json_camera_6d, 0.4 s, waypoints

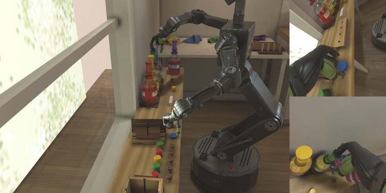R 85 -322 1862, -2 89 45, -78 -30 55, 56, tips 15 11 125, 24 82 124, 6 82 123, -10 40 66, -22 40 59. L 155 177 1415, 3 89 45, 37 41 -83, 61, tips 15 -8 124, 23 -85 125, 7 -85 125, -10 -40 66, -21 -39 59. Base. Camera 825, -4 -90 -44
{"right": {"position": [0.085, -0.322, 1.862], "rotation": [-0.623, 0.341, -0.704, -0.782, -0.296, 0.549], "gripper": 0.056, "thumb": [0.015, 0.011, 0.125], "index": [0.024, 0.082, 0.124], "middle": [0.006, 0.082, 0.123], "ring": [-0.010, 0.040, 0.066], "little": [-0.022, 0.040, 0.059]}, "left": {"position": [0.155, 0.177, 1.415], "rotation": [0.928, -0.187, 0.322, 0.372, 0.406, -0.835], "gripper": 0.061, "thumb": [0.015, -0.008, 0.124], "index": [0.023, -0.085, 0.125], "middle": [0.007, -0.085, 0.125], "ring": [-0.010, -0.040, 0.066], "little": [-0.021, -0.039, 0.059]}, "base": [0.000, 0.000, 0.000]}

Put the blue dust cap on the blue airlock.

{"right": {"position": [0.080, -0.320, 1.864], "rotation": [-0.623, 0.345, -0.702, -0.782, -0.291, 0.552], "gripper": 0.057, "thumb": [0.015, 0.011, 0.125], "index": [0.023, 0.083, 0.126], "middle": [0.006, 0.084, 0.126], "ring": [-0.010, 0.040, 0.066], "little": [-0.022, 0.040, 0.059]}, "left": {"position": [0.151, 0.179, 1.417], "rotation": [0.928, -0.190, 0.320, 0.371, 0.404, -0.836], "gripper": 0.062, "thumb": [0.015, -0.008, 0.124], "index": [0.023, -0.085, 0.125], "middle": [0.007, -0.085, 0.126], "ring": [-0.010, -0.040, 0.066], "little": [-0.021, -0.039, 0.059]}, "base": [0.000, 0.000, 0.000]}
